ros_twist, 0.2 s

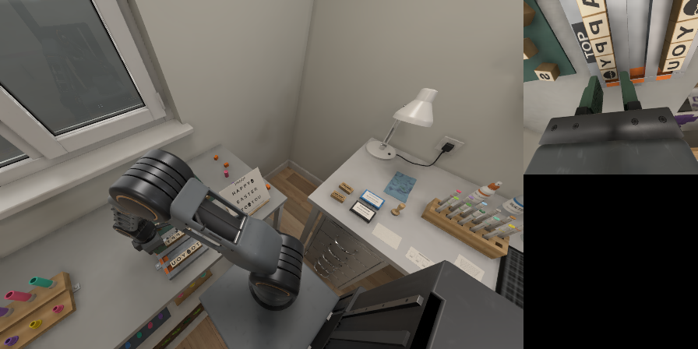R 446 227 53, 1 1 -100, -100 1 -1, 30. Base. Camera -3 113 742, 48 -45 -75, -69 -73 0

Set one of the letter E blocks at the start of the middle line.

twist: {linear: {x: 0.026, y: -0.029, z: 0.042}, angular: {x: 0.00, y: -0.01, z: 0.09}}
gripper: {position: 0.030}
cmd_vel: {linear: {x: 0.000, y: 0.000}, angular: {z: 0.00}}
